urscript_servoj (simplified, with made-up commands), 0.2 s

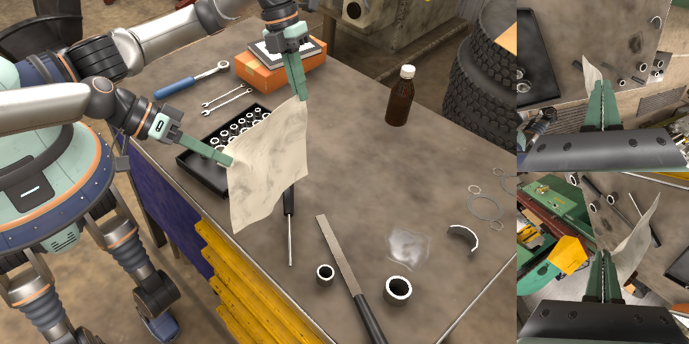R joints 127 -19 -103 89 -114 48 -141, 390 285 1116, 60 57 -56, -76 18 -63, 2. L joints 124 99 -88 105 93 -102 -75, 352 508 1120, 40 -2 -92, 91 14 39, 2. Torso joints 348. Camera 843 4 1651, -53 42 -73, 65 76 -4
right: servoj([2.2225, -0.3399, -1.7986, 1.5485, -1.9914, 0.8341, -2.4537])
right: rq_move(249)
left: servoj([2.1696, 1.7235, -1.5428, 1.8374, 1.6248, -1.7797, -1.3055])
left: rq_move(249)
set_torso([0.348])

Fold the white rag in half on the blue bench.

right: servoj([2.2022, -0.3490, -1.7656, 1.5826, -2.0163, 0.9359, -2.5201])
right: rq_move(254)
left: servoj([2.1609, 1.7194, -1.5337, 1.8995, 1.6049, -1.8638, -1.2240])
left: rq_move(247)
